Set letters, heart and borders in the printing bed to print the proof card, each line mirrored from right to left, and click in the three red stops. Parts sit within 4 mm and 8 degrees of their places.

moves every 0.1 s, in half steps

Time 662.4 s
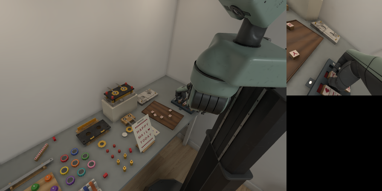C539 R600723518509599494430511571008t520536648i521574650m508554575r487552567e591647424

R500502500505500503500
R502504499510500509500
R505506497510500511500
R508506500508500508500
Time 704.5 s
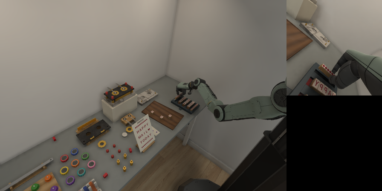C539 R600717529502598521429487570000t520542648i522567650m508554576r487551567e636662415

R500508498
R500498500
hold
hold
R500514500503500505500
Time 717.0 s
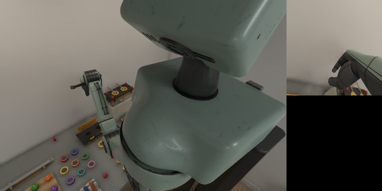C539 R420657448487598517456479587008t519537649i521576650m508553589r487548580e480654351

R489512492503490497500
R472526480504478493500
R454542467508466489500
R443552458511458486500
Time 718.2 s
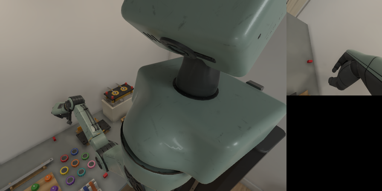C539 R384693420490592538401487505008t519537649i521576650m508553589r487548580e475660338

R439570443523448491500
R436572443523450491500
R434572453521456493500
R436568465520464494500
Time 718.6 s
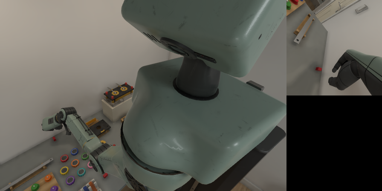C539 R371707410482586548404496472008t519537649i521576650m508553589r487548580e470659335

R447552482514478497500
R465532496508490500500
R483512500
hold
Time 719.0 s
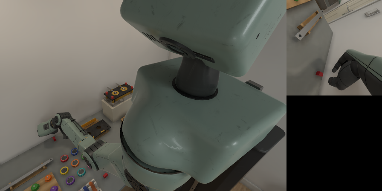C539 R362715408478583552408500462008t519537649i521576650m508553589r487548580e464655336

R500498500500500500500
hold
hold
hold
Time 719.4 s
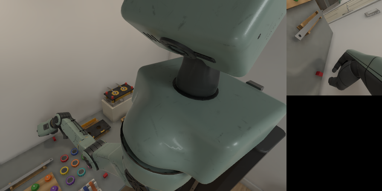C539 R362715408479583552408500462008t519537649i521576650m508553589r487548580e464655336

R501530499501502501500
R503558497
R503564497500502500500
R500550500
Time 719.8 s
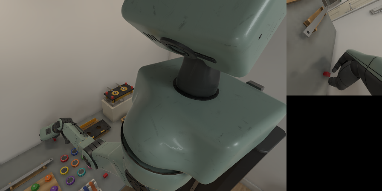C539 R363726408479582553407500463008t519537649i521576650m508553589r487548580e463654337

R500534500
R500518500
R501508499
hold
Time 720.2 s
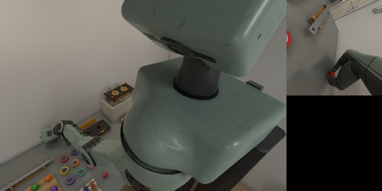C539 R363729408479582553407500463008t519537649i521576650m508553589r487548580e462652338

hold
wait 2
R499502499t500503500i500498500
R499502499500502500500t500505500i500496500
hold
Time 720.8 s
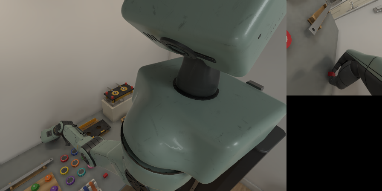C539 R363730408479582553407500464004t520540649i521573650m508553589r487548580e461652338

Rt500505500i501496500
R500500500t500502499i500498499
Rt500506498i501493498m500500498r500500498
Rt501511496i502489496m500499496r500500496
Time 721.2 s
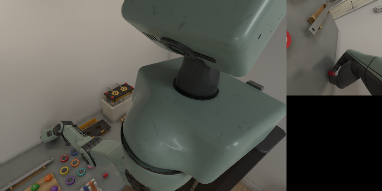C539 R363730408479582553407500464001t520542648i521572650m508553588r487548578e461652338

Rt501513496i502487496
R500492500m500500496r500500496
R501488499500502500500m500500496r500500497
R504492496500514500500m500500496r500500497
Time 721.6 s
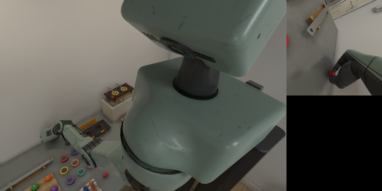C539 R363728408481582553406500466000t520543648i521571650m508552583r487548574e462653338

R508498494500528500500m500500496r500501497
R510498493501534499500
R510498493501534499500m500500496r500501497
R508498494500534500500
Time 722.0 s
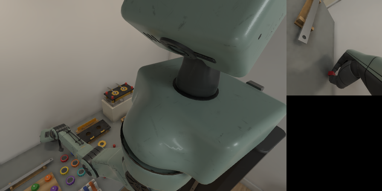C539 R366728407495583556401500490000t520543648i521571650m509552578r487550570e464658331

R510498496500534500500m500501497r500501497
R510498496500534500500
R508502494500532500500
R504504496503520500500m500501499r500501499
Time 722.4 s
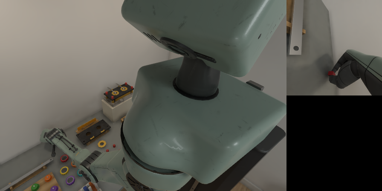C539 R368728406508583556401500514000t520543648i521571650m509553576r487551568e463660326

R501508499
hold
hold
hold
hold
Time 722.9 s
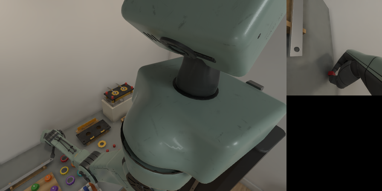C539 R368729406508582556401500515001t520543648i521571650m509554575r487551567e463660326

hold
hold
R501502499t500508497i501491497
Rt500503499i500497499
Rt500499500i500501500
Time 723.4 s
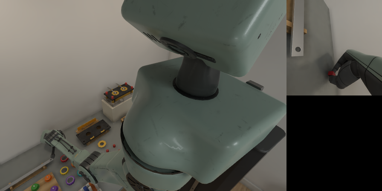C539 R368729405508582556401500515002t520542648i521572650m509554575r487551567e463660325

hold
R500500500t500499500
Rt500499500i500501500
Rt500498500i500502500
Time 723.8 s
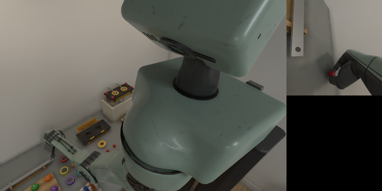C539 R368730405508582556401500515004t520541648i521574650m509554575r487551567e463660325

Rt500498500
Rt500498500m500500502r500499502
Rt500498500r500498506
R500496500t500498500m500498508r500497508
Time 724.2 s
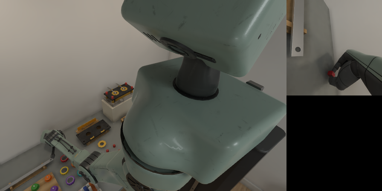C539 R368729405508582556401500515007t520538648i521575650m509554577r487549571e463660326

R500476500i500501500m500496508r500498508
R500452500499502501500t500498500m499499508r500500506
R504424499496512507500m499501505
R510412496490524513500i499500500m500502504r500500502
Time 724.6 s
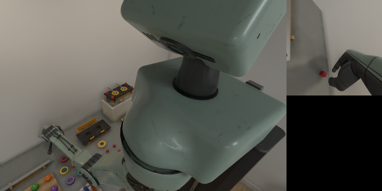C539 R369717405508584554402497521009t519536648i521576650m508552587r487549579e465662324

R510434496485534519500m500500503
R510464501480542523500m500500502
R510488504478546526500t500500501
R509498506476546524500
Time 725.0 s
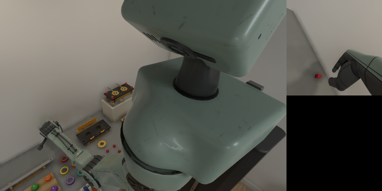C539 R371710405507593537415486551009t519536649i521576650m508552589r487548579e466663323

R510504504475544523500
R510504504476544524500
R511506506478546523500
R509508506476546521500
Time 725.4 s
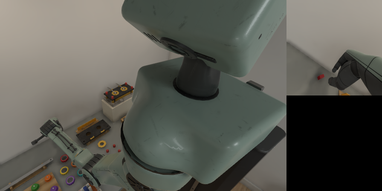C539 R373712405499598518441485579009t519536649i521576650m508552589r487548579e466662324

R507508507476546521500
R506508508476544521500
R504508510476542521500
R503506508478540520500
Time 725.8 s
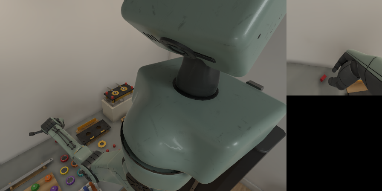C539 R373714406486599502472494596009t519536649i521576650m508552589r487548579e464660326

R504506507483532514500
R503504506489522509500
R501502501493510504500
R500500500499502501500
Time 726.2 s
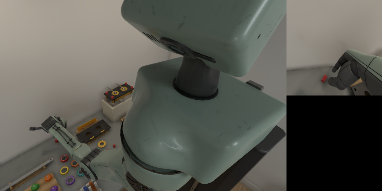C539 R373715407480598497486500599009t519536649i521576650m508552589r487548579e463659328

hold
hold
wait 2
R489522497500512500500t500499500i500501500
R476546496500524500500t500496500i499504500
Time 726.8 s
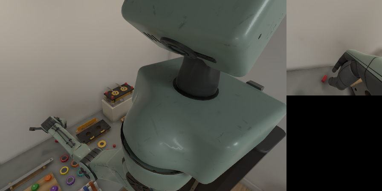C539 R373716407479598498490500599009t519536649i521577650m508552589r487548579e462658328

R474554495500522500500
R482552496
R490540499i500501500
R499524499
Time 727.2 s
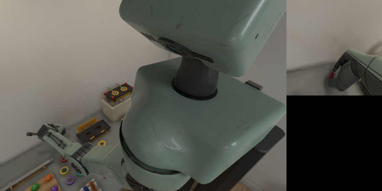C539 R368727406479598499499500600015t519532649i520580650m508552590r487548579e454651330

R501510499
hold
hold
R500500500
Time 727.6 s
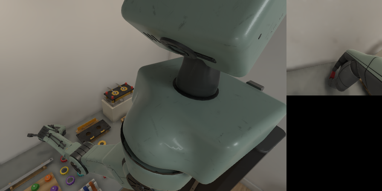C539 R368729406479598500499500600015t519532649i520580650m508552590r487548579e454651330

hold
hold
R500500500t500503500i500498500
R499502501t500506500i500495500
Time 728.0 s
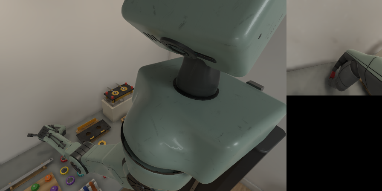C539 R368729406479598500499500600013t519534649i520579650m508552590r487548579e454651330

R499502501501498499500t500506500
Rt500505500i500495500
R501500499500500500500t501504499i501497499
Rt501509497i501491497m500500497r500501498
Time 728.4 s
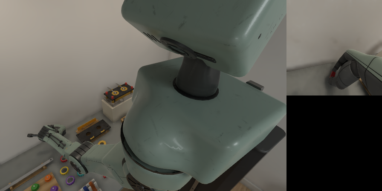C539 R368729406480598500499500600008t519537649i521576650m508552590r487548579e454650330

Rt501514496i502487496m500499496r500500496
R500496500t501514496i502487496m500500496
R500478500t501514496i502486496m500500496r500500497
R501454499m500500496r500500497
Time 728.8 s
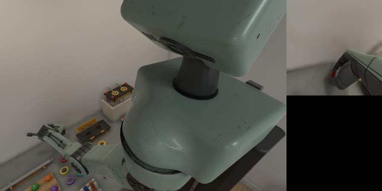C539 R368727406480598500499500600007t519538649i521576650m508552585r487548575e454651330

R506430494499496499500m500500496r500500497
R508414489499492496500m500500496r500501497
R508412486500482494500m500500496r500501497
R506416486500468492500
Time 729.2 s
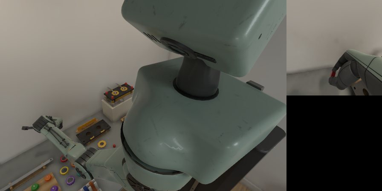C539 R370710404482598499492500600007t519538649i521576650m508553579r487549571e459656327

R504424490498456490500m500501497r500501497
R503434491500450492500
R501440493501448493500
R499442493501446496500t502514496m500501499r499502499
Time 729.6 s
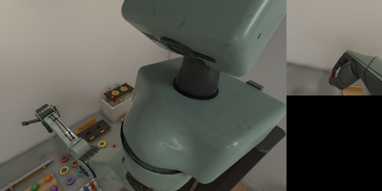C539 R371694401490599494453501588007t519538649i521576650m508554576r487551568e461657329

R499442493503444497500
R500442492506444497500
R503442491507442499500
R504442490506442500500
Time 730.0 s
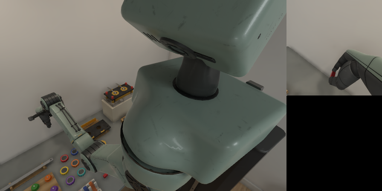C539 R371681399495600496420498560008t519538649i521576650m508554576r486552567e462655334

R504442490507442501500
R506442489509442503500
R507444487509444503500
R507446487509444506500
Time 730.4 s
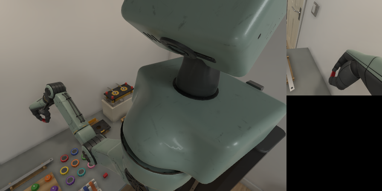C539 R372669397494600501402494520008t519538649i521576650m508554576r486552567e462651340

R507446487510444507500
R510448487510444507500
R510454490510450507500
R507462490507460507500
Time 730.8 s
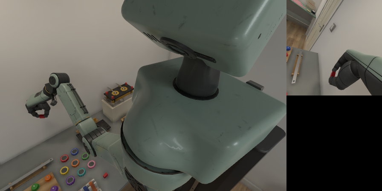C539 R374659394487599506402489484008t519538649i521576650m508554576r486552567e462646346

R504476493504474504500
R503490497
hold
hold
hold
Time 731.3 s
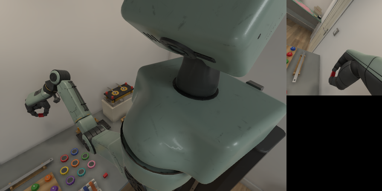C539 R374656394485599506405487473008t519538649i521576650m508554576r486552567e462644348

B498500499
B493500496
B486500490
B479500484
